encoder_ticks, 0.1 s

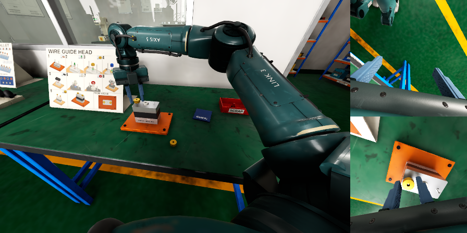R joints 116 17 -108 65 -63 92 50, 549 -101 117, 0 0 -100, -9 -100 0, 32. L joints 25 133 1 111 138 -100 16, 264 388 240, 0 0 -100, 0 100 0, 110. Torso joints 242. Base. Head -28 37. Camera 106 -41 344, 71 -37 -60, -47 -88 0
3371,2237,817,2788,1331,3094,2615,32,2329,3565,2060,3307,3621,906,2227,110,242,0,0,2048,1730,2469

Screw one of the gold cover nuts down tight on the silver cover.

3349,2243,861,2789,1295,3117,2276,32,2329,3566,2060,3307,3622,906,2228,110,242,0,0,2048,1730,2469
